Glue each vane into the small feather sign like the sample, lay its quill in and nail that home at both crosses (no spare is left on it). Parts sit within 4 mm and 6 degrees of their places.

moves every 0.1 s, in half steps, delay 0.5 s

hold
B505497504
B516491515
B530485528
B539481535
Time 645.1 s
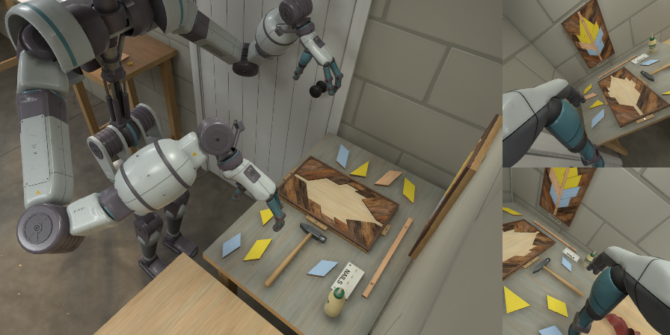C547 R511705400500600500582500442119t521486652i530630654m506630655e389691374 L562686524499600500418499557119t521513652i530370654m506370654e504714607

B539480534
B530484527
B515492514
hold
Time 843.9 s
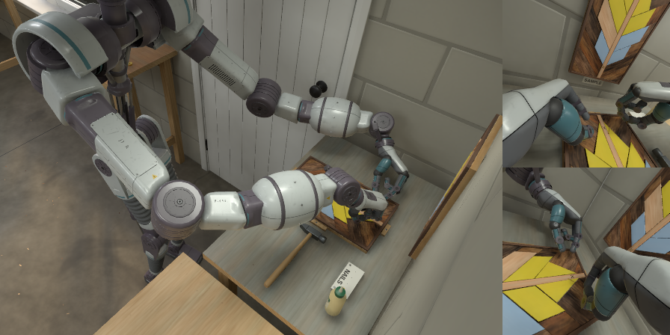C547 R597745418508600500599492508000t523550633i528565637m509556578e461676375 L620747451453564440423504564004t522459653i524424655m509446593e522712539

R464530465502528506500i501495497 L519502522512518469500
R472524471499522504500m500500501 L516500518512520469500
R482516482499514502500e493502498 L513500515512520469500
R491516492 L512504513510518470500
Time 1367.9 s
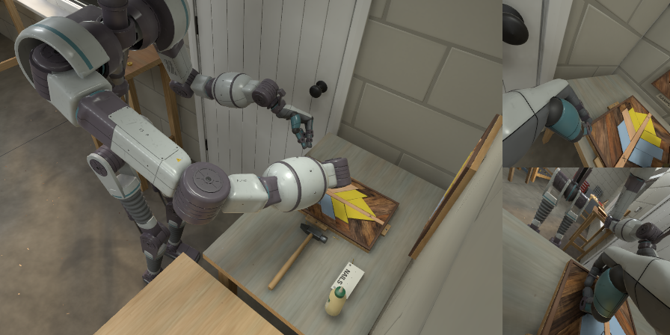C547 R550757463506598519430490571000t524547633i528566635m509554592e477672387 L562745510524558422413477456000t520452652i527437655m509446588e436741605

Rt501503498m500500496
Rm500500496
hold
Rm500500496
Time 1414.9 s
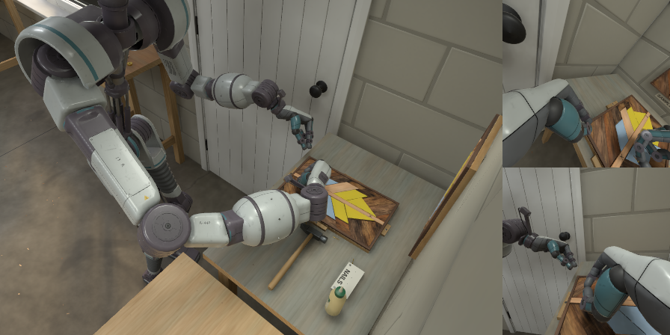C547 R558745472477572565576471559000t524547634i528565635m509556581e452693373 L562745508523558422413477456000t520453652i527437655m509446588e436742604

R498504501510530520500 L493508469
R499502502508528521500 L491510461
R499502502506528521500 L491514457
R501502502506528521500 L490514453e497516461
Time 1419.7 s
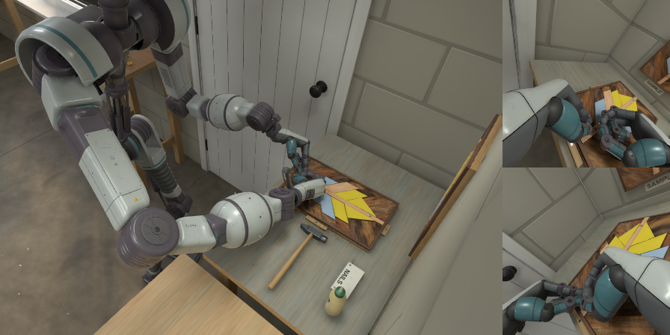C547 R559750475498542591599513497000t524547634i528565635m509556581e447687365 L557752483524558422413477456000t520453652i527437655m509446588e434750582

R499502498 L503502489
R501502498 L504502484
R501502498 L502502487
hold
L499500498
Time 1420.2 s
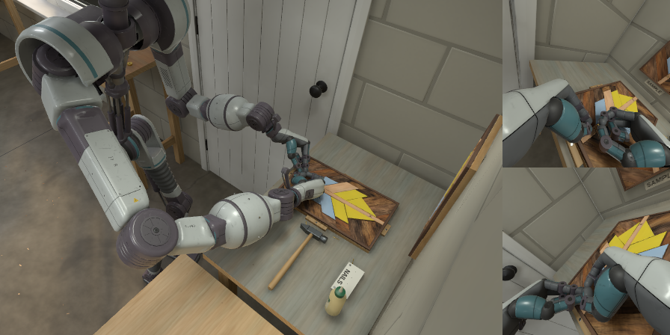C547 R559751475498542591599513497000t524547634i528565635m509556581e447687365 L557753483524558422413477456000t520453652i527437655m509446588e434750581

hold
hold
L501500498
L501500496
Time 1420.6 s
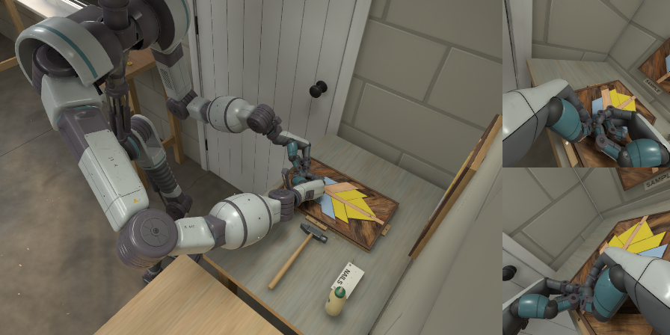C547 R559751475498542591599513497000t524547634i528565635m509556581e446688365 L557753480523559422413477456000t520453652i527437655m509446588e435751579

R500502500 L501500496
L501500496
hold
hold
hold
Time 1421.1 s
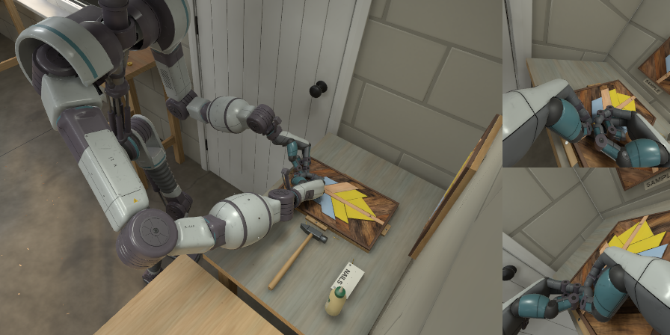C547 R559751475498542591599513497000t524547634i528565635m509556581e446688365 L557753480524558422413477456000t520453652i527437655m509446588e435751578

Rt500502500i500498499
Rt499500500i500499500
Rt500499500i500501500
hold
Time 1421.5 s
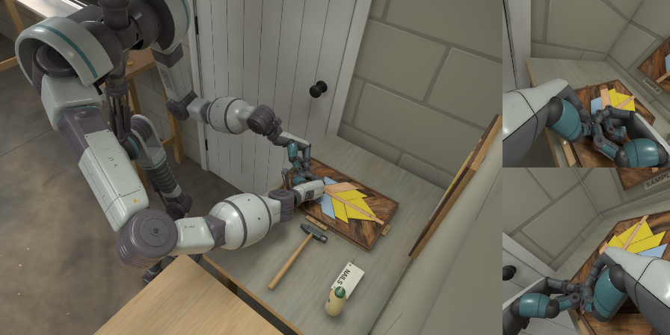C547 R559751475498542591599513497000t524547634i528565635m509556581e446688365 L557753479523558422413477456000t520453652i527437655m509446588e435751578

Rt500496500i499506500m500499505
Rt500495500i499506500 Li499496501
Rt501491500i499508500m500499506 Lt500498501i499497501
Rt501492500m500500506
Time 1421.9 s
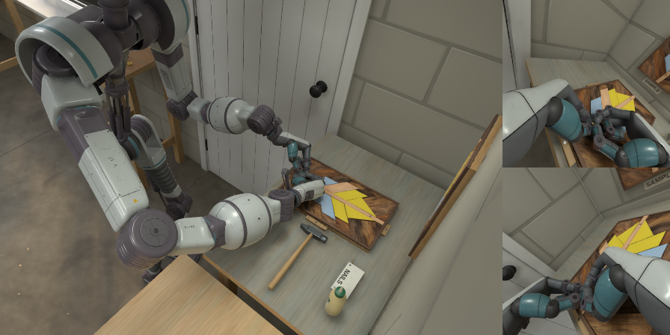C547 R559751475498542591599513497000t523547634i528565636m509556581e446688365 L557753479523558422413477456000t520453652i527437655m509446588e435751578

Rt501494500m500500506 Lt501498500
Rt500498500m500500503 Lt501498500i499500500
Rt500502500m499500503
Rt500504500m499500503 Lt501498500i500502499
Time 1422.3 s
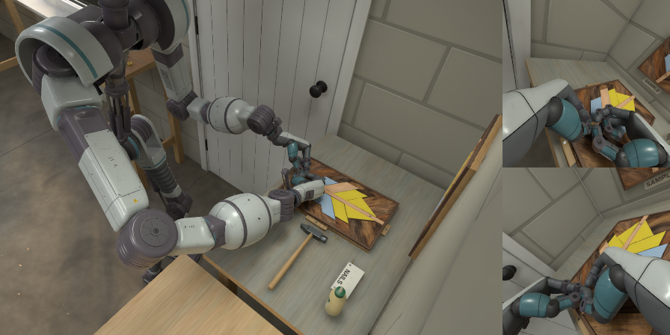C547 R559751475498542591599513497001t524542633i527572635m509554586e446688365 L557753479524558422413477456000t520450652i527438655m509446588e435751578

Rt500504500 Lt500499500
Rm500500501 Lt501498500
Rm500500499
Lt501497500
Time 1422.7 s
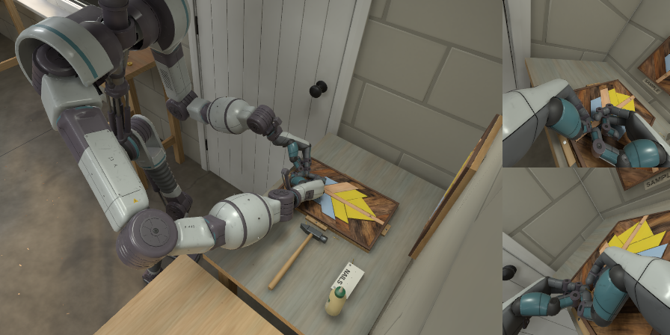C547 R559751475498542591599513497007t524537633i527575635m509554591e446688365 L557753479524558422413477456000t521448652i525436655m509446588e435751578

hold
Li500504499
Li500504499
Lt501498499m500500501
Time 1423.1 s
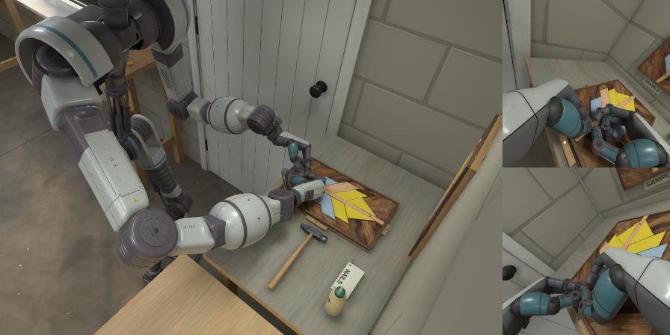C547 R559751475498542591599513497004t524541633i527575635m508554593e446688365 L557753479524558422413477456000t521449653i525434655m509446588e435751578

hold
Lt501499499i501504499m500500502
Lt501498499
hold
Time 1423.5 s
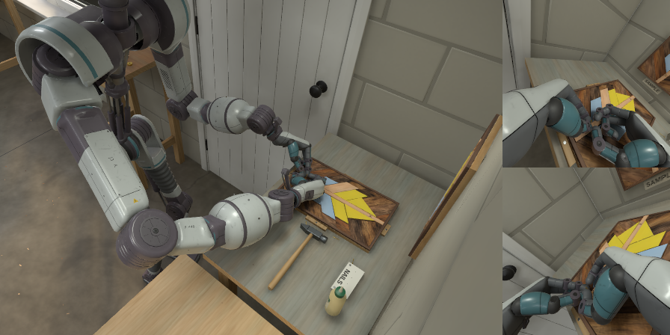C547 R559751475498542591599513497003t524541633i527575635m508554593e446688365 L557753479524558422413477456000t520449654i525433656m509446588e436751578

Lm500500499
hold
R501500498 Lm500500498
R503498495 Li500503499
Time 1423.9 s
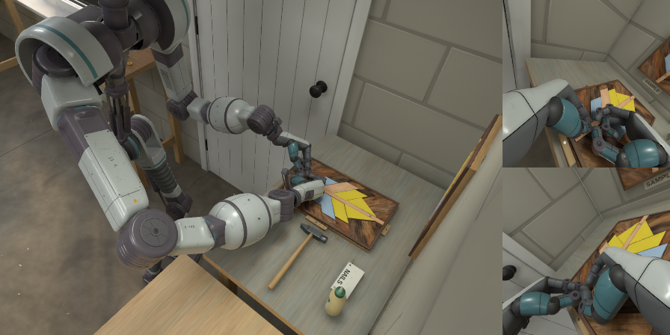C547 R559751475498542591599513497003t524541633i527575635m508554593e446688365 L557753479524558422413477456000t520449653i525434656m509446590e436751578

R502496493 Lt501498499
R501494489
R500494485
R501492483
R500494485 Li501502499
